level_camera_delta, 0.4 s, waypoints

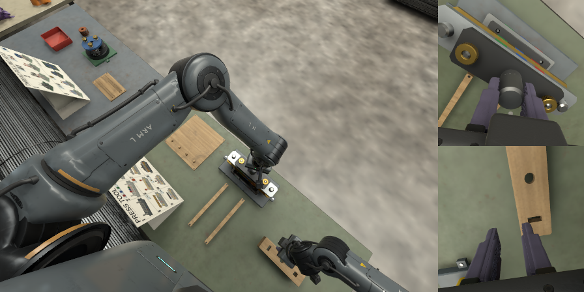R 258 808 -120, 0 100 0, -69 0 -72, 29. L 155 761 184, 0 100 0, 95 0 -32, 31. Base. Camera 940, 0 93 36, 100 0 0

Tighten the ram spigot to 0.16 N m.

R500500500 L500499500500500500515 B500500500
